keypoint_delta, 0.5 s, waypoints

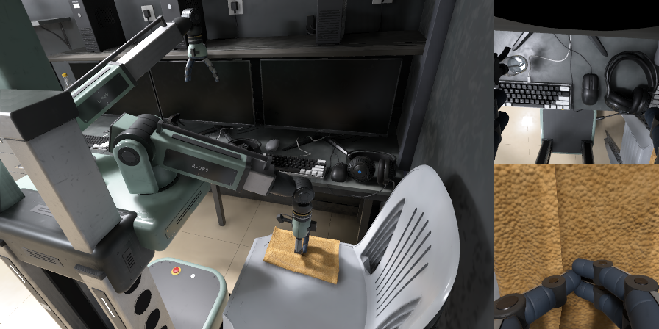R 113 758 631, -2 100 -5, 38 5 92, 0, tips 0 -5 142, 12 4 144, -12 4 144. L -233 321 1261, 0 100 0, 94 0 -34, 126, tips 0 75 145, 12 -74 147, -12 -74 147. Camera 1433, -5 54 84, 100 9 0

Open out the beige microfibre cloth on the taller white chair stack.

R497500493499499495502500504t500494503i500506502m500506502 L500500500
